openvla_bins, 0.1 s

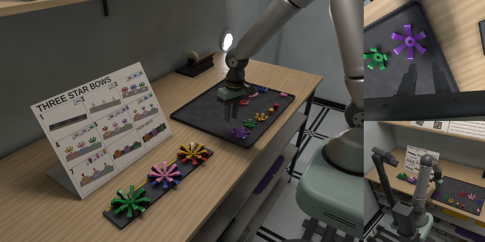R 181 -16 1088, 0 84 54, -84 28 -46, 24. Camera 1455, 0 -84 -53

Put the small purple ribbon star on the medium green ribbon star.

134 132 135 128 130 130 57
